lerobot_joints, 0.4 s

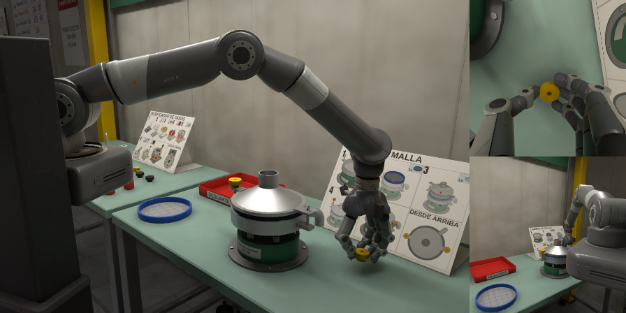R joints 62 69 4 62 -20 59 -23, 403 -606 51, -1 1 -100, 63 -78 -1, 33, tips 0 -26 175, 30 20 176, 0 30 178, -30 19 176. Torso joints 866. Base. Camera -536 -652 542, 89 38 -25, 39 -92 -2
{"j1.pos": 62.3, "j2.pos": 69.0, "j3.pos": 3.5, "j4.pos": 61.7, "j5.pos": -20.1, "j6.pos": 58.5, "j7.pos": -22.9, "grip.pos": 21, "thumb_x.pos": 0.0, "thumb_y.pos": -26.1, "thumb_z.pos": 175.0, "index_x.pos": 30.3, "index_y.pos": 19.8, "index_z.pos": 176.2, "middle_x.pos": 0.0, "middle_y.pos": 29.9, "middle_z.pos": 178.3, "ring_x.pos": -30.3, "ring_y.pos": 19.5, "ring_z.pos": 176.2, "t1.pos": 866.1, "forward.pos": 0.0, "left.pos": 0.0, "turn_left.pos": 0.0}

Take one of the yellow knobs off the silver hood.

{"j1.pos": 62.6, "j2.pos": 71.6, "j3.pos": 3.9, "j4.pos": 60.4, "j5.pos": -20.0, "j6.pos": 56.3, "j7.pos": -16.7, "grip.pos": 12, "thumb_x.pos": 0.0, "thumb_y.pos": -25.6, "thumb_z.pos": 174.6, "index_x.pos": 30.3, "index_y.pos": 19.9, "index_z.pos": 176.1, "middle_x.pos": 0.0, "middle_y.pos": 28.9, "middle_z.pos": 177.8, "ring_x.pos": -30.3, "ring_y.pos": 19.8, "ring_z.pos": 176.4, "t1.pos": 866.1, "forward.pos": 0.0, "left.pos": 0.0, "turn_left.pos": 0.0}
